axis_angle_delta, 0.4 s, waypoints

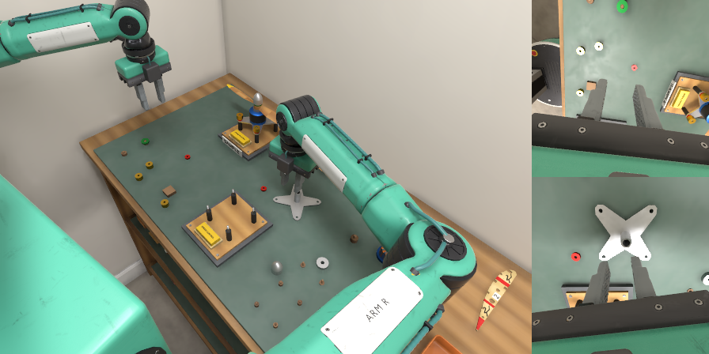R 622 -3 92, -1 0 -100, -1 -100 0, 28. L 540 366 217, 0 0 -100, 99 -17 0, 35. Base. Camera 109 -305 769, 54 40 -74, 61 -79 1

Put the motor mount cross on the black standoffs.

right position: 1.8 -1.2 -1.7; rotation: -0.39 -0.63 0.67 0.7
left position: 0.0 0.0 0.0
base: 0.0 0.0 0.0
